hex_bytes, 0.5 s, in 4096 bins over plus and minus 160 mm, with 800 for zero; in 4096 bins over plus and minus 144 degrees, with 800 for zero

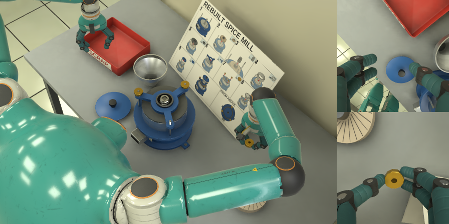R 278 1289 777, 0 100 0, -75 0 67, 21, tips 0 -19 145, 12 19 146, -12 19 147. L -235 1179 1095, -1 100 1, 100 1 7, 48, tips 0 33 146, 12 -32 146, -12 -32 146. Base. Camera 1382, 1 82 57, 100 -1 0

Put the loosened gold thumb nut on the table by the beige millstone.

7116C1AC380180091FF3E8008008008008008008008008008008008008008008009D0800800800800800800800800800800800800
